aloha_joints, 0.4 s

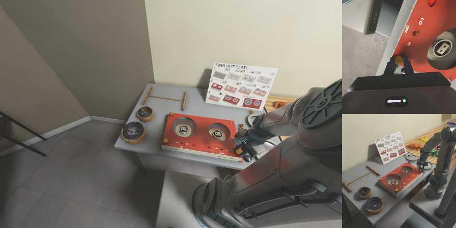R joints 17 -1 -13 144 -1 38 -149, 296 -134 78, -1 0 -100, 87 50 -1, 23. Torso joints 424. Base. Camera 1 163 633, 65 11 -75, 17 -99 0
[0.291, -0.024, -0.223, 2.506, -0.011, 0.667, -2.596, 0.21, 0.424, 0.000, 0.000, 0.000]

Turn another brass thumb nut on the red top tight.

[0.306, -0.025, -0.212, 2.507, -0.001, 0.666, -1.871, 0.00, 0.424, 0.000, 0.000, 0.000]
